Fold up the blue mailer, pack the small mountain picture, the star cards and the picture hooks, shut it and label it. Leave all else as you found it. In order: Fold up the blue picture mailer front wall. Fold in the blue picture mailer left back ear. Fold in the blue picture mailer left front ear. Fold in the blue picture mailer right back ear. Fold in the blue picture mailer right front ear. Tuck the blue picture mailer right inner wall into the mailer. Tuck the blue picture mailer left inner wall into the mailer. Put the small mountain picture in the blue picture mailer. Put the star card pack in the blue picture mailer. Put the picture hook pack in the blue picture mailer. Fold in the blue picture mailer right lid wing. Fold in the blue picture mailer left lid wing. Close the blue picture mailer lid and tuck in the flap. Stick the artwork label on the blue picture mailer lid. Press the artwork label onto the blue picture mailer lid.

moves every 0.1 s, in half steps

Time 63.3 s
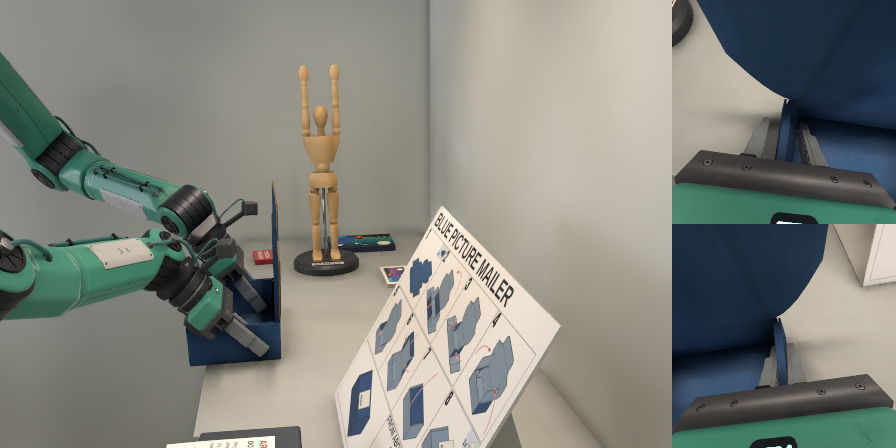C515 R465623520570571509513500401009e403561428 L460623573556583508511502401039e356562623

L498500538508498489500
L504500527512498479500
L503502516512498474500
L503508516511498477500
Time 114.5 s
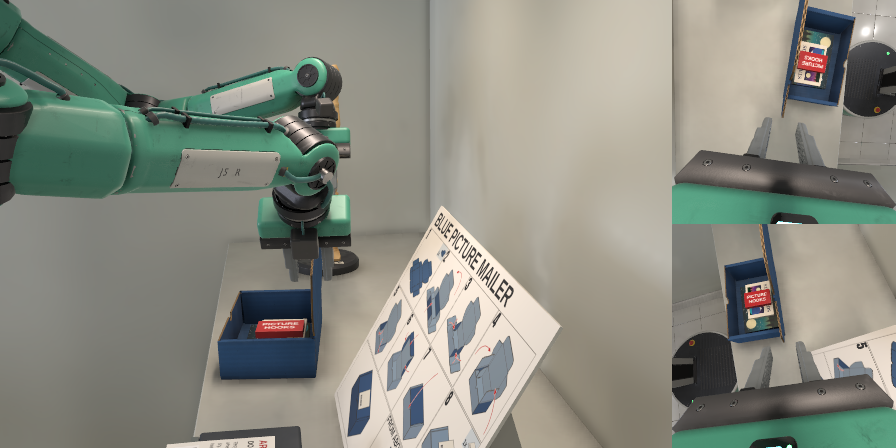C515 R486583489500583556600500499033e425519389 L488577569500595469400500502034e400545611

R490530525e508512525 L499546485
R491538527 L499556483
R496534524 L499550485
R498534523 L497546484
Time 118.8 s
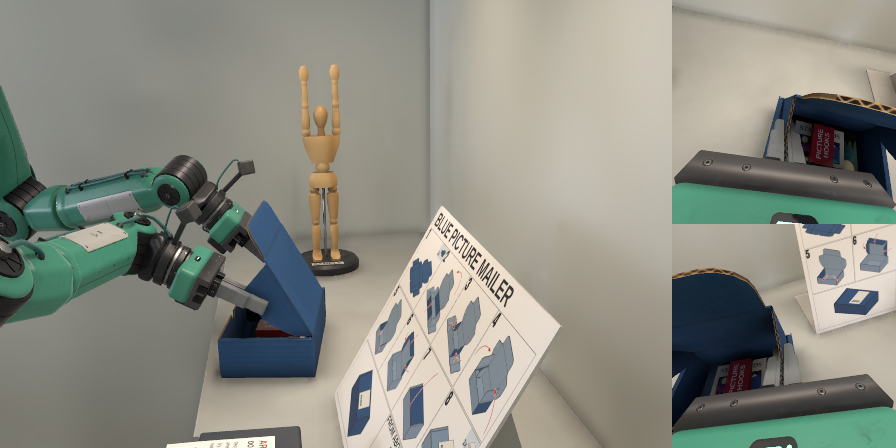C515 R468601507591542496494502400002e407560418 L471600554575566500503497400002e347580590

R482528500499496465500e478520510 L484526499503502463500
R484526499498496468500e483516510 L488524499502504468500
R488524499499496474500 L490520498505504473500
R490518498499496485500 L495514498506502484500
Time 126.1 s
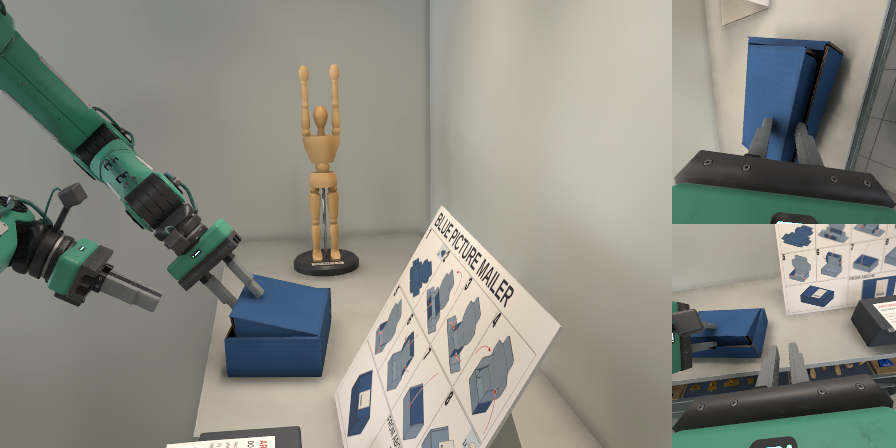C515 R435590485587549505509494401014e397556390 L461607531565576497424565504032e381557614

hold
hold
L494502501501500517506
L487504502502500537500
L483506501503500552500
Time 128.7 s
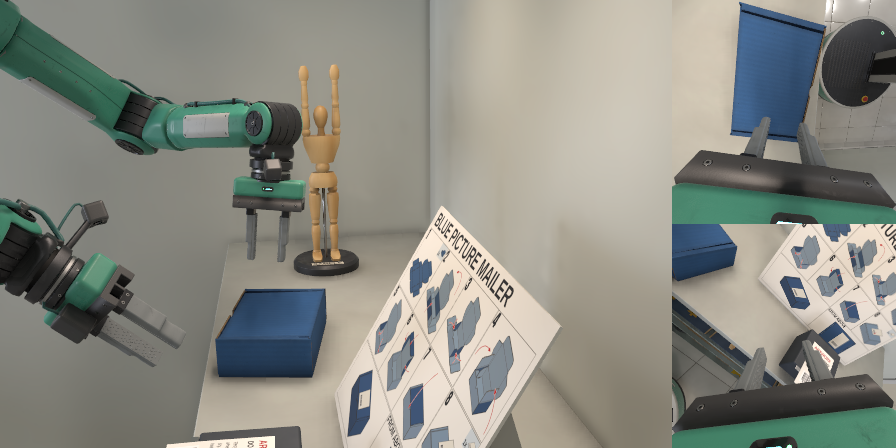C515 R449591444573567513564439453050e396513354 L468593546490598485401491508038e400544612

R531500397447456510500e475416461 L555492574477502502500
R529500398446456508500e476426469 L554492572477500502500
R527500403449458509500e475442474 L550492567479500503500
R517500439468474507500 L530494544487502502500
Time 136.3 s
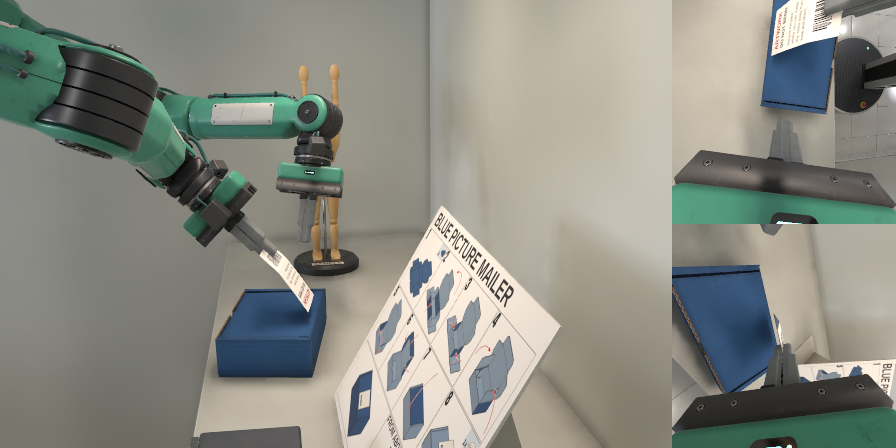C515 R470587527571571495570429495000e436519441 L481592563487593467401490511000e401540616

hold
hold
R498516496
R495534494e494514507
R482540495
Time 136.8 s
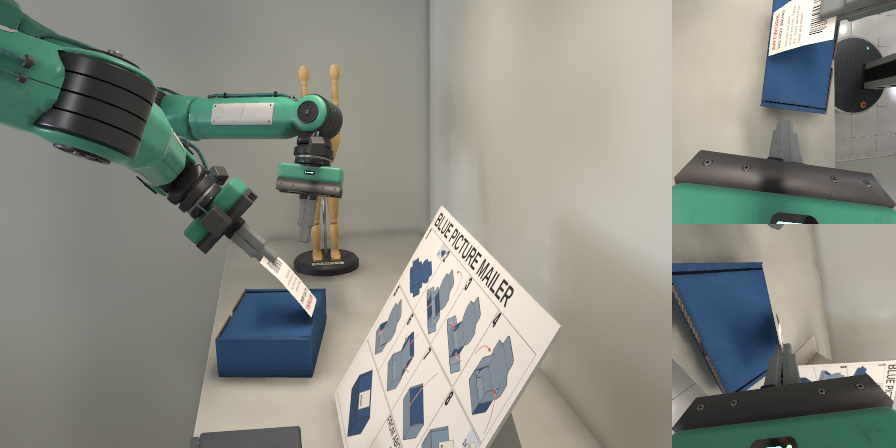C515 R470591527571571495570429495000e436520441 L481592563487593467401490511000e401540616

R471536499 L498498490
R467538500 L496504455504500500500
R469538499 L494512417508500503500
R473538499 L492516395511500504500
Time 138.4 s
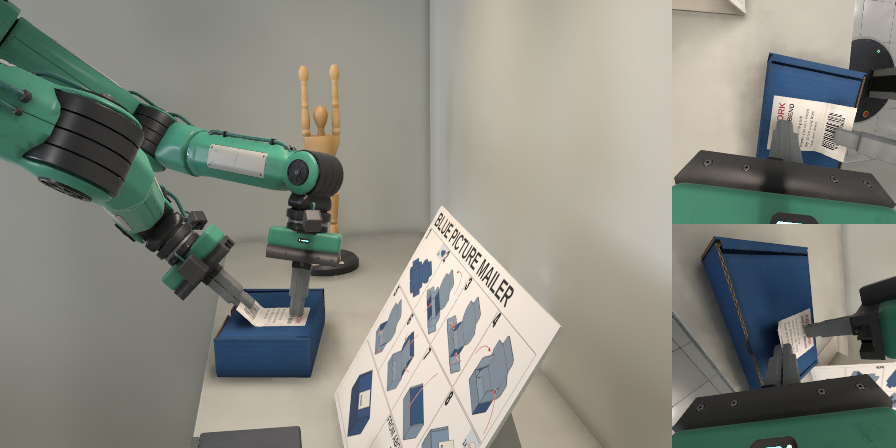C515 R460608527571570495570429495008e430531445 L479610526484597481401486510000e411548589

hold
hold
R493496499
R473498499
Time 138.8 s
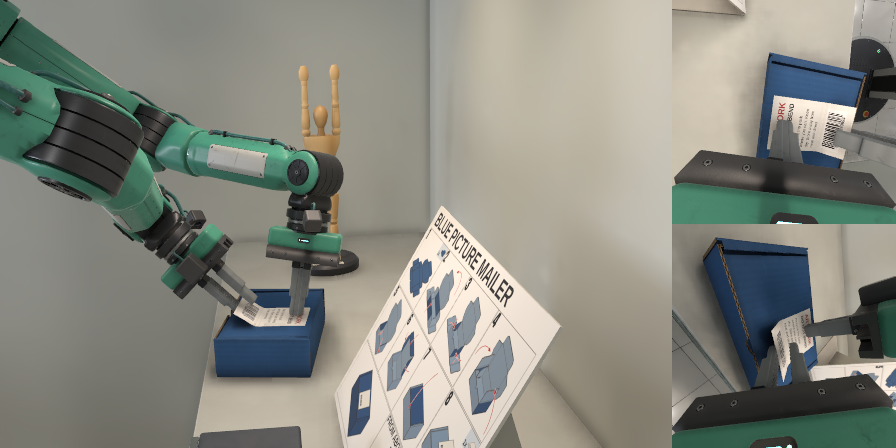C515 R459608527571570495570429495016e430531445 L479610526484597481401486510000e411548589

R450494497 L497506499501500497500
R441476477 L488494499509498491500
R445462460 L482482500515498486500
R467470467 L487480500512498488500
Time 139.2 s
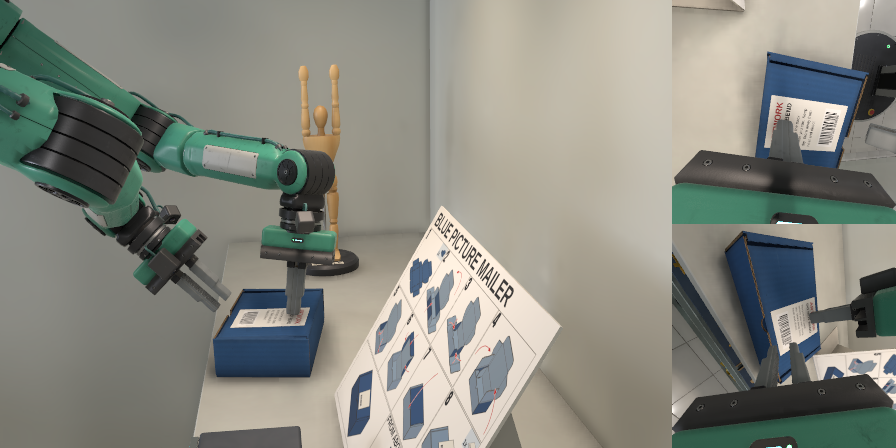C515 R448604523571571496570429495016e431531441 L477609526490599486401491508000e410549591

R487486486 L493488499
hold
hold
hold
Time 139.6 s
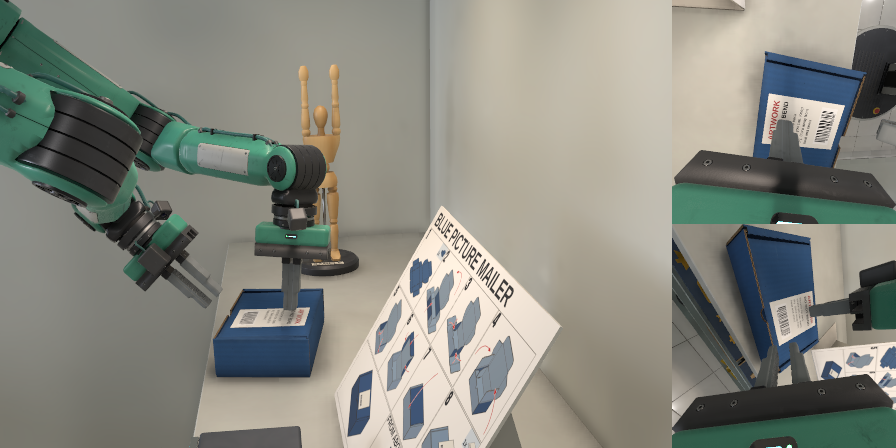C515 R447602522571571495570429495016e431531440 L477608526492599488401493507000e409549592

hold
R496498497 L498496496
hold
R498500496
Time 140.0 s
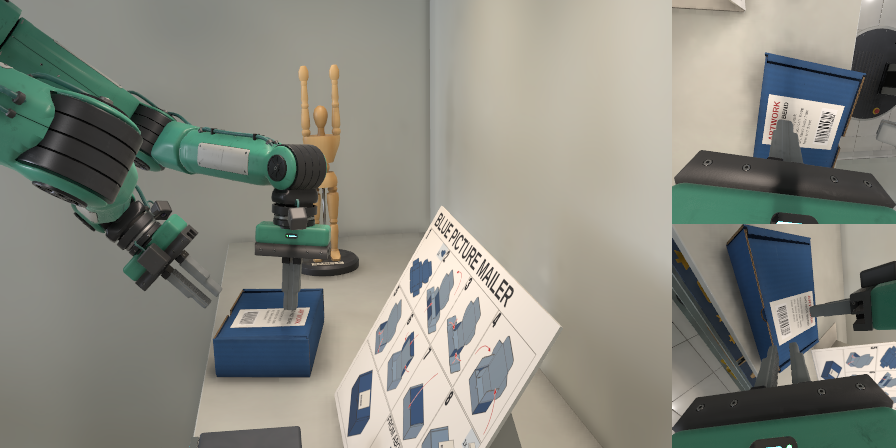C515 R447602522571571495570429495016e431531440 L477608525492599488401493507000e409549592

L499498498
hold
hold
R485470465500500500534e513478472 L478504500513500490540
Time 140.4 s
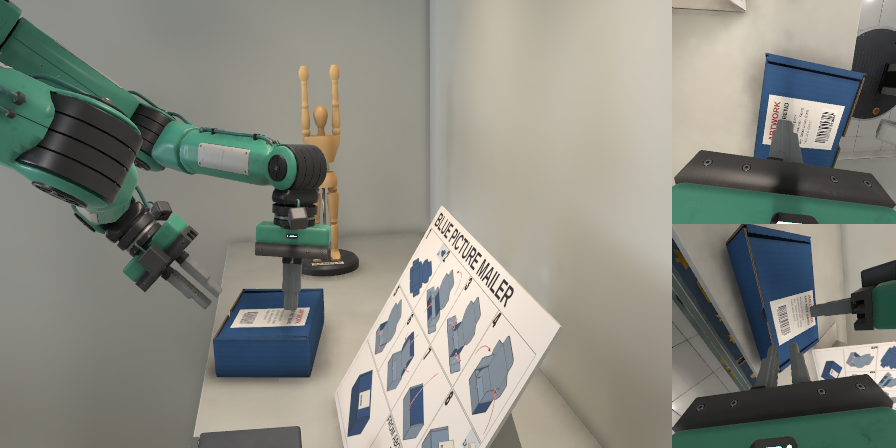C515 R447602521571571495570429495016e431531440 L477608526493599489400494507000e409549592

R471442430e521462437 L463510502524500480540
R466430414 L469518499519500484540
R466432414 L488522497508500494526
R469432415 L497518499502500495500
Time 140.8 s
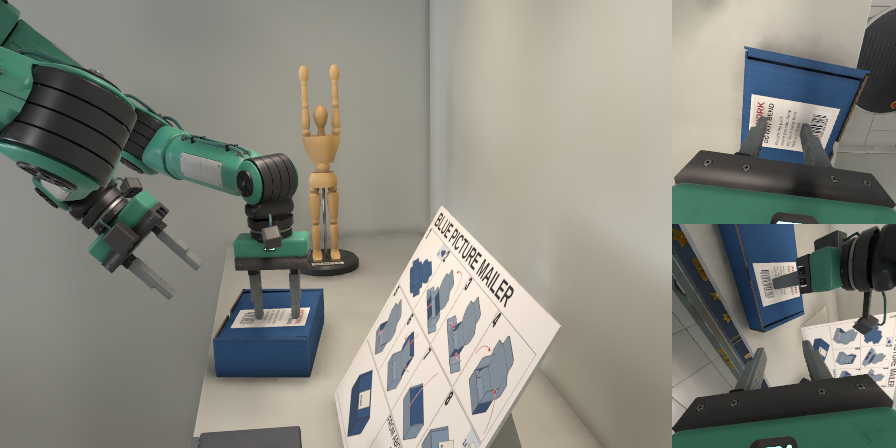C515 R440588503571571496570429495050e434523425 L472611525503600500400503507046e407551593

R469432415e506458424 L500508500498500492500
R469432415e502454426 L498496501
R471436421 L496486502500500500500
R480460450 L487484502502500504500
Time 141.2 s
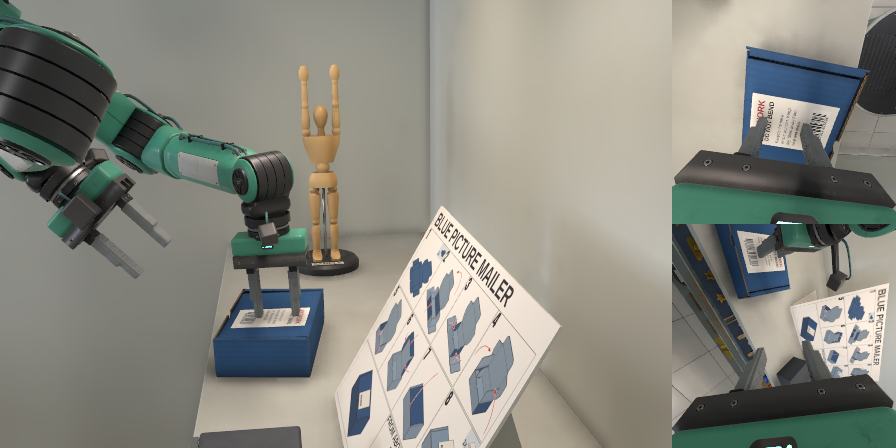C515 R434575487571571496571429495050e435515409 L472610526505600500400505507047e406551595

R489484481 L479492501501500506500
L483510501501500506500
L492522502
R500500500 L496516497498500496500
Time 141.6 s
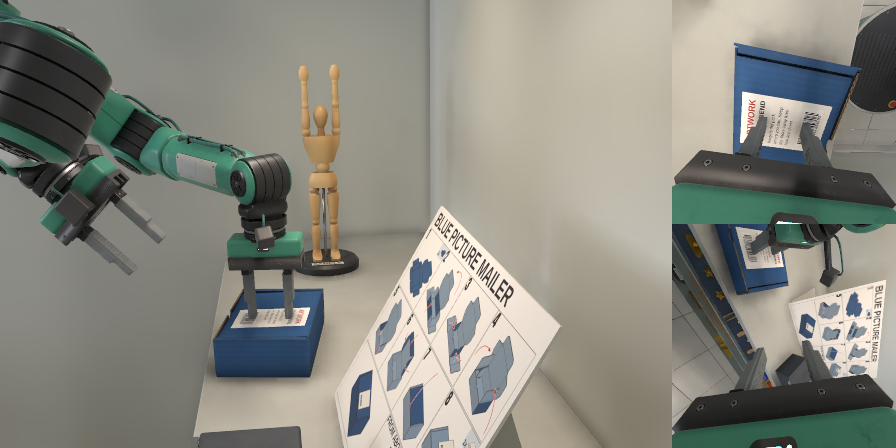C515 R433574486571571495570429495050e434514407 L469611526502600500400502507047e405551595

L496506497498500492500
L497496499
L495486494
L481484474500500504500
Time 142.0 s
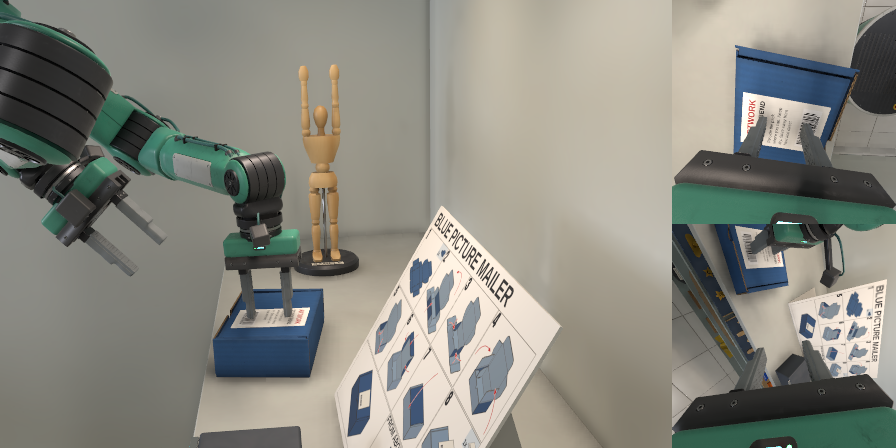C515 R434574486571571495571429495050e434514407 L468610525505600500400505507047e404551596

L466492456501500506500
L472510465501500506500
L488520488
L497516499500500496500
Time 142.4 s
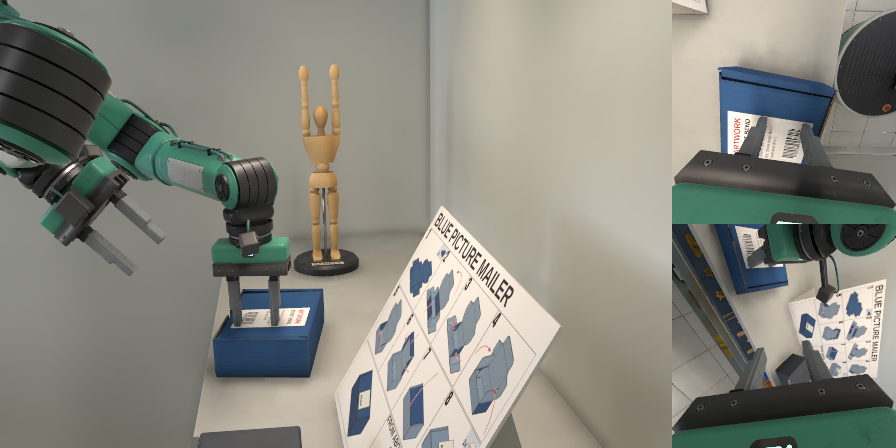C515 R433574486571571495570429495050e434514407 L464611519502600500400502507047e405553592

L498506501499500489500
L498496501
L504484500500500500500
L537482498501500506500
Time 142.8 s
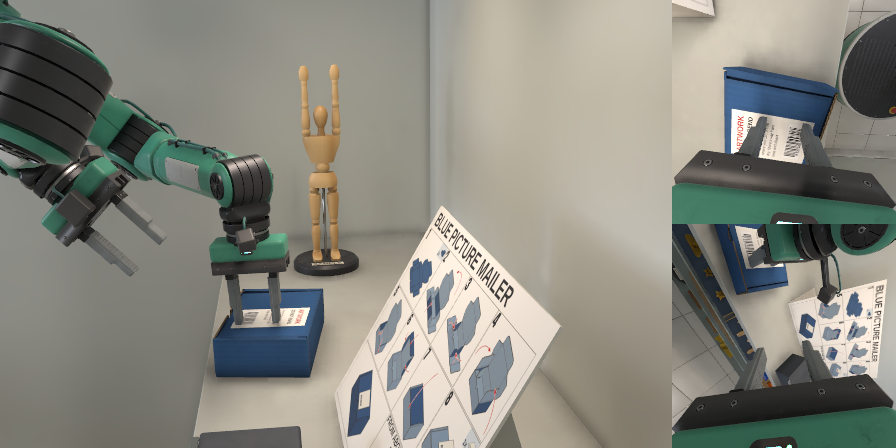C515 R434574486571571495571429495050e434514407 L466610519505600500400505507047e404553593

L564490496502500508500
L551508496501500506500
L519520498
L498516501499500494500
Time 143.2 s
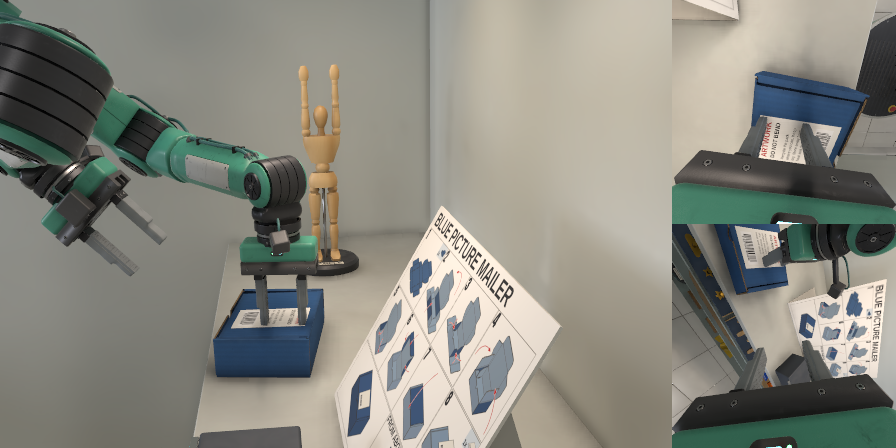C515 R434574486571571495570429495050e434514407 L475611519502600500400502507047e410550587

L494508501499500489500
L496496500
L498486510500500500500
L507484552500500504500
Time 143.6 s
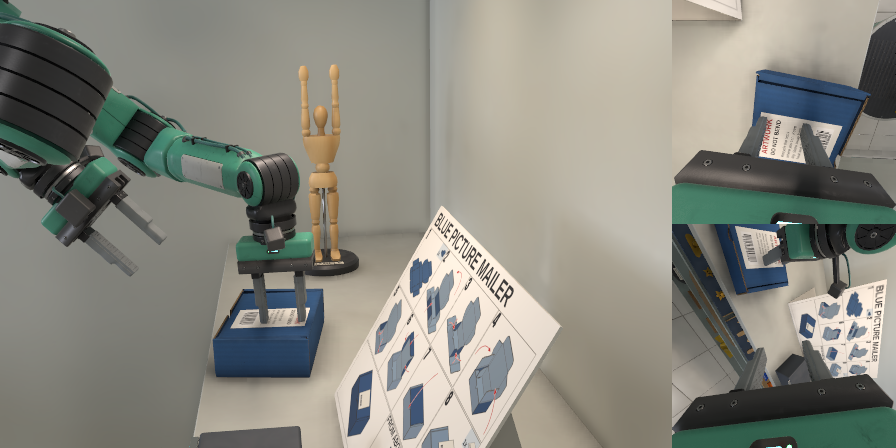C515 R434574486571571495571429495050e434514407 L475610520505600500400505507047e409551588

L514492591502500508500
L509508571501500506500
L502520528
L498516501500500496500
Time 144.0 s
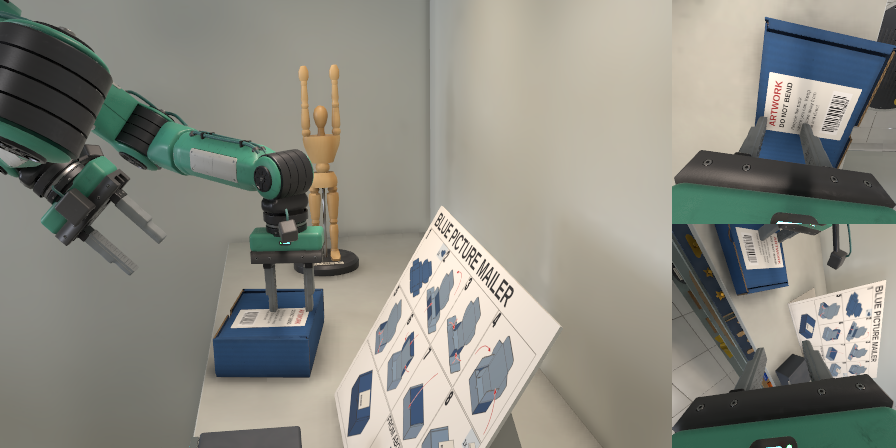C515 R433574486571571495570429495050e434514407 L477611532502600500400502507046e407549595

L496508497500500491500
L498496496
L492486497
L461484501500500504500
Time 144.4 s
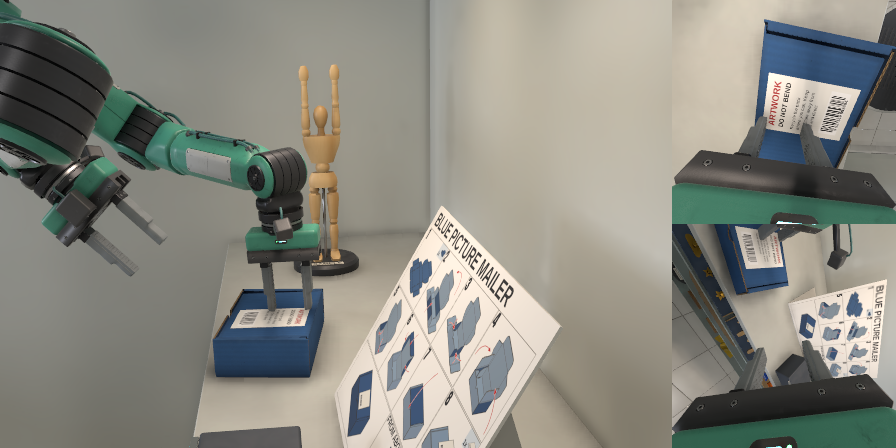C515 R434574486571571495571429495050e434514407 L475610532505600500400505507047e406549597

L429494505501500506500e477504531
L442512503501500506500
L477522502
L499516498498500496500
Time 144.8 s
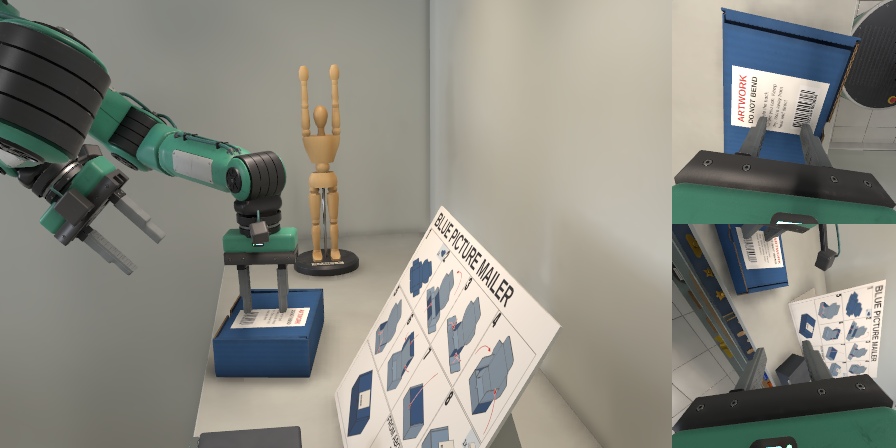C515 R433574486571571495570429495050e434514407 L466611533502600500400502507046e402550601

L501506497500500491500
L499496498
L499484498
L500482500
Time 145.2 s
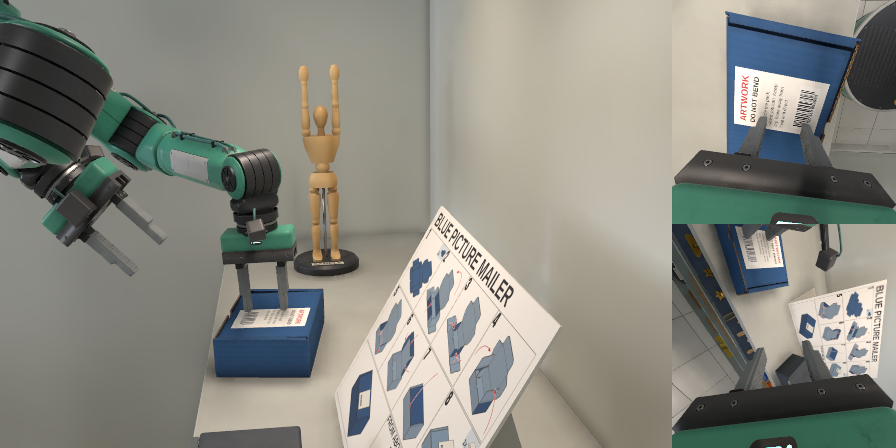C515 R434574486571571495571429495050e434514407 L467610533505600500400505507047e402550602

hold
hold
hold
hold
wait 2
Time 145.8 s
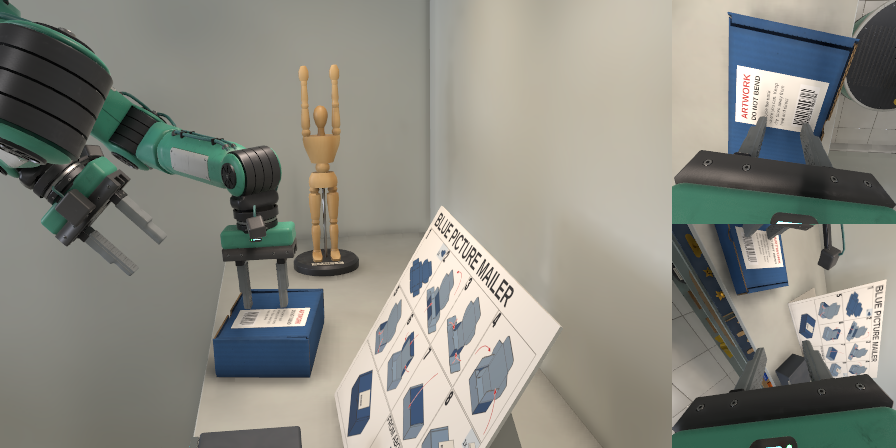C515 R434574486571571495570429495050e434514407 L467609533505600500400505507047e402550602

hold
L498500501
hold
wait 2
L495458504
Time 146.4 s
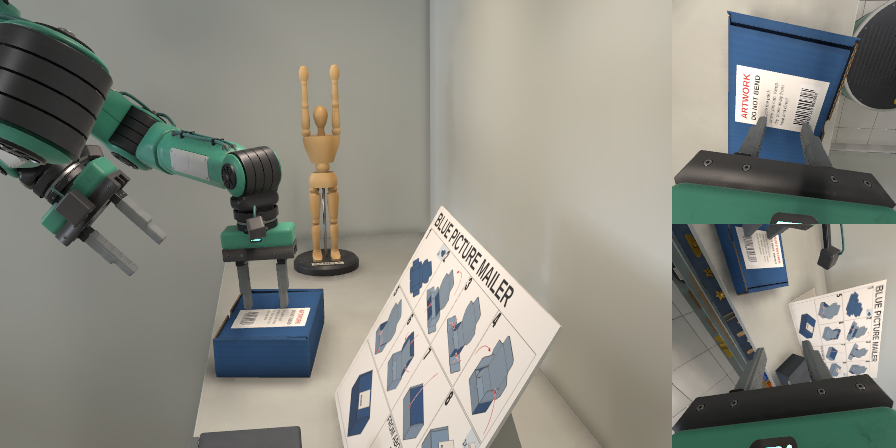C515 R434574486571571495570429495050e434514407 L467610533505600500400505507047e402550602

L491420513497500499500
L477420535495498494500
L462442560494496492500
L454456575491494491500
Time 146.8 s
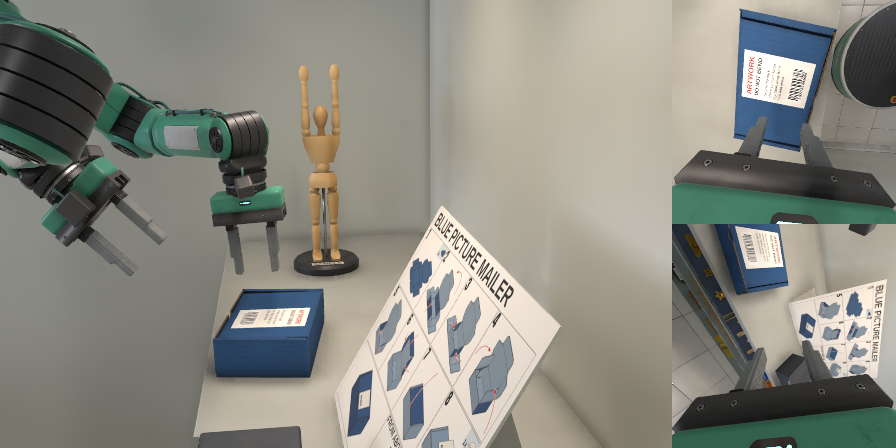C515 R434574486571571495570429495050e434514407 L462595540509600497401509505047e397545613

L453460578491494491500
L450464577491494491500
R499498498 L452464576491494491500
L452462576491496491500
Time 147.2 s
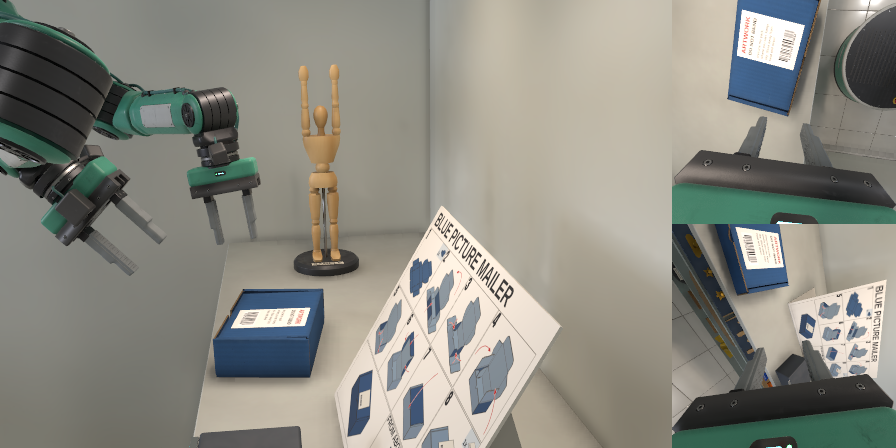C515 R434574486571571495570429495050e434514407 L452587557517598491401517500047e381538632

L452462576491496491500
L455462577491494491500
L458466571491494491500
L471478542
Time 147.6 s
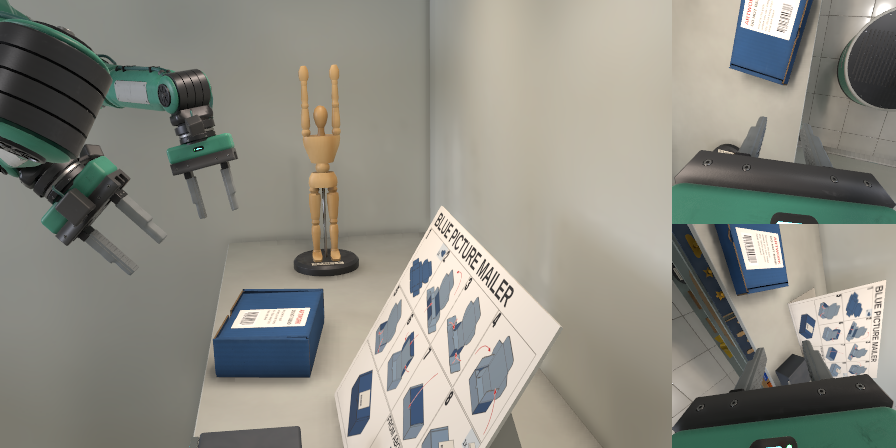C515 R434574486571571495570429495050e435514407 L443579574524596485403524495047e364523648

L488490512
hold
hold
hold
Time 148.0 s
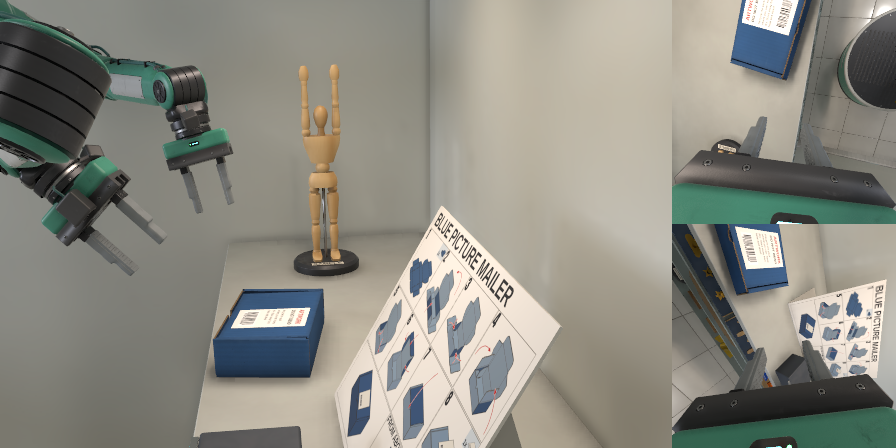C515 R434574486571571495571429495050e434514407 L442578575525596485403524495047e362521649

hold
L496498500
hold
L496498497
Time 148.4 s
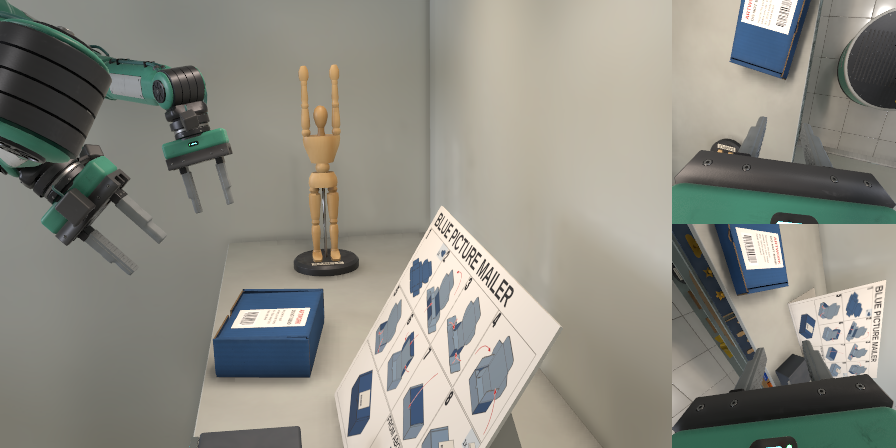C515 R434574486571571495570429495050e435514407 L441578576525596485403524495047e361521649

hold
hold
hold
hold
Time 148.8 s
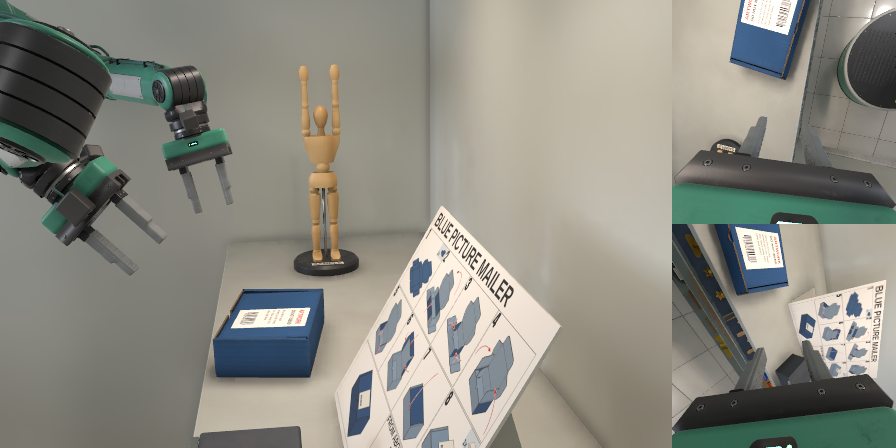C515 R434574486571571495570429495050e434514407 L441578576525596485403524495047e361521649

hold
hold
hold
hold
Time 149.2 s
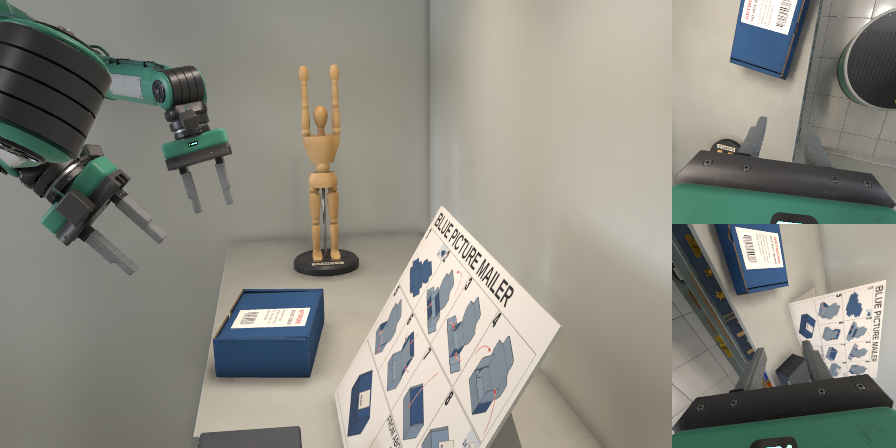C515 R434574486571571495570429495050e434514407 L441578576525596485403524495047e361521649

done
